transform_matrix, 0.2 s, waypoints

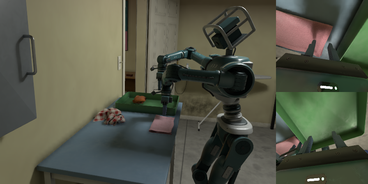R 401 -306 160, 0 0 -100, -33 -94 0, 65. L 378 -87 36, 3 14 -99, -14 -98 -14, 41. Base. Camera 459 1408 561, 6 -97 -25, -100 -7 2
right matrix: 0.945 -0.327 0.000 0.401 -0.327 -0.945 0.004 -0.306 -0.001 -0.004 -1.000 0.160; gripper: 0.065
left matrix: 0.990 -0.140 0.026 0.378 -0.143 -0.980 0.138 -0.087 0.006 -0.141 -0.990 0.036; gripper: 0.041
base: 0.000 0.000 0.000

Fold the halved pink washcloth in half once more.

left matrix: 0.990 -0.141 0.028 0.380 -0.143 -0.980 0.137 -0.089 0.008 -0.140 -0.990 0.018
